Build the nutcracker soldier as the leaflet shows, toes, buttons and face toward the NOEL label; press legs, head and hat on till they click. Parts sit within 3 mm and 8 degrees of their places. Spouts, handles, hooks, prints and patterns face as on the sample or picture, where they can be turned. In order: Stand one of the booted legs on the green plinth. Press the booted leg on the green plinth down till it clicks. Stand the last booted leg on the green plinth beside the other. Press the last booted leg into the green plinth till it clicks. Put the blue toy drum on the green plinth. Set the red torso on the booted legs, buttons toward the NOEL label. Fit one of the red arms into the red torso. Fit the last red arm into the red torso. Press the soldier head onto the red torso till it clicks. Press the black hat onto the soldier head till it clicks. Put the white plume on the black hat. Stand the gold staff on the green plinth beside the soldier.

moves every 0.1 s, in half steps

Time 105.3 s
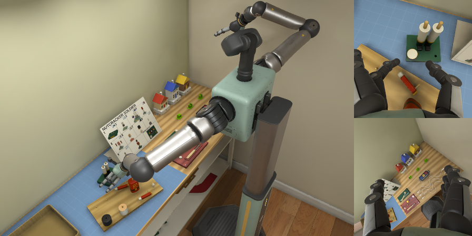C539 R568684666456576547590537524126t500425645i523574647m500574647r477574647e665652607 L396818509441577524540502592059t500539645i523398629m500462647r477398629e456715430

L587482470502510499500
L589480470502510499500
L583480470502510499500
L564486476502508499500
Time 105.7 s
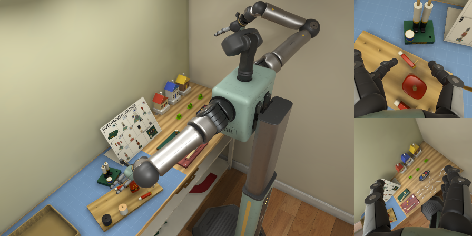C539 R568684666456576547590537524126t500425645i523574647m500574647r477574647e665651607 L415814503443577529546501589067t500544645i523398629m500458647r477398629e461709419

L545490483
L537492489502504499500e500478494
L533494491502504499500e492472501
L525492492e490476506
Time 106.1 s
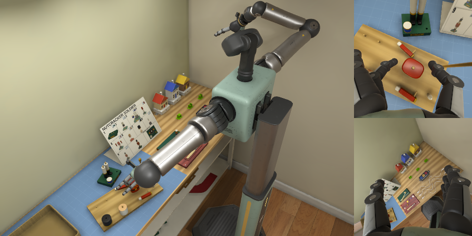C539 R568684666456576547590537524126t500425645i523574647m500574647r477574647e665651607 L423812500444577531549500587067t500544645i523398629m500458647r477398629e462704417

L518496492500502500500e493486505
hold
hold
hold
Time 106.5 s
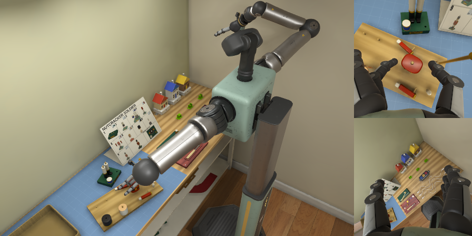C539 R568684666456576547590537524126t500425645i523574647m500574647r477574647e665651607 L425811499445577532550500587067t500544645i523398629m500458647r477398629e461702417

hold
hold
L502500499
L503500501
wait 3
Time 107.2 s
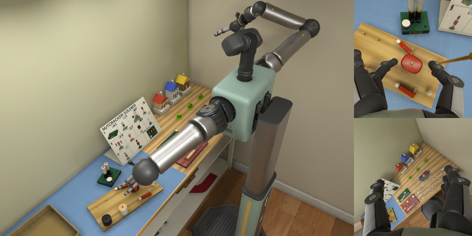C539 R568684666456576547590537524126t500425645i523574647m500574647r477574647e665651607 L425812499445577532550500587067t500544645i523398629m500458647r477398629e461702417

L501512497
L498526496497498499500
L499536498
L499536498
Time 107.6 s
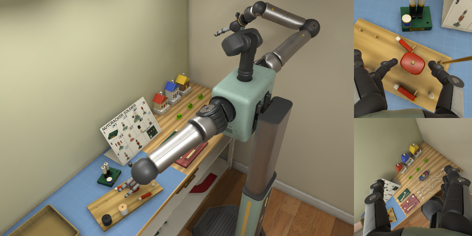C539 R568684666456576547590537524126t500425645i523574647m500574647r477574647e665651607 L425818499445578530549501587068t500544645i523398629m500458647r477398629e459705420

L501532497
L502524499
L504514498
hold
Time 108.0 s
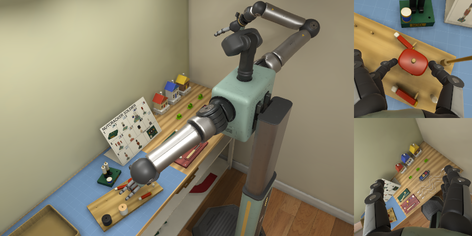C539 R568684666456576547590537524126t500425645i523574647m500574647r477574647e665651607 L425822499445578530549501587068t500544645i523398629m500458647r477398629e458708423

hold
Lt500498500m500502500
Lt500495500m500505500
hold
Lt500495500m500505500
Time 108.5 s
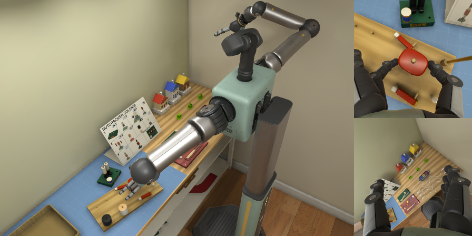C539 R568684666456576547590537524126t500425645i523574647m500574647r477574647e665651607 L425822499445578530549501587060t500540645i523398629m500462647r477398629e458708423

Lt500495500m500505500
Lt500495500m500505500
Lt500495500m500505500
Lt500499500m500501500
Lt500488498i500502502m500519496r500502502
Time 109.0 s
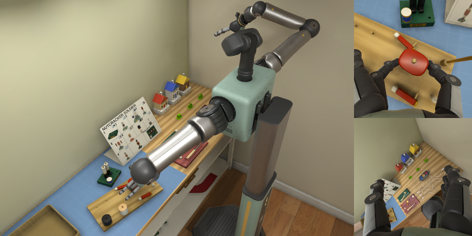C539 R568684666456576547590537524126t500425645i523574647m500574647r477574647e665651607 L425822499445578530549501587053t500537645i523398629m500465647r477398629e458708423

Lt500476494i500505504m500537487r500504504
Lt500467488i500506505m500548477r500506505
Li500506505r500506505
Lt500466488i500506505m500548477r500506505
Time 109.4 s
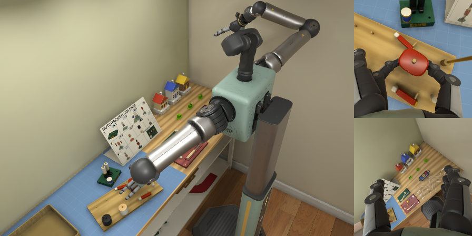C539 R568684666456576547590537524126t500425645i523574647m500574647r477574647e665651607 L425822499445578530549501587049t500534644i523403634m500468646r477403634e458708423

Li500507505r500507505
Li500507504r500507505
L501496497i500507504r500506504
L497482499i500507504r500506504
